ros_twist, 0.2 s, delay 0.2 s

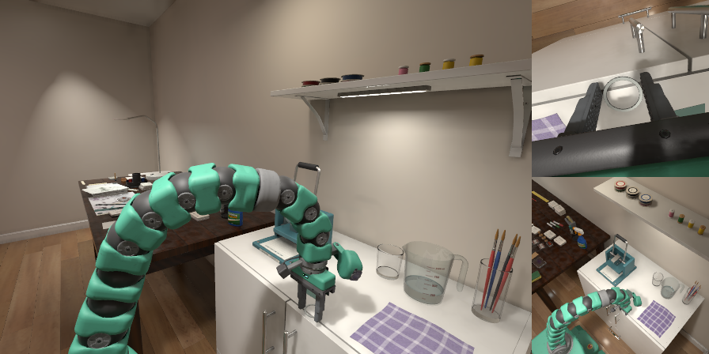R 486 -204 24, 0 0 -100, 0 100 0, 47. Camera 26 -599 498, 60 77 -21, 79 -61 2

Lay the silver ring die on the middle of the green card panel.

twist: {linear: {x: 0.157, y: 0.110, z: 0.002}, angular: {x: 0.02, y: 0.01, z: 0.11}}
gripper: {position: 0.044}
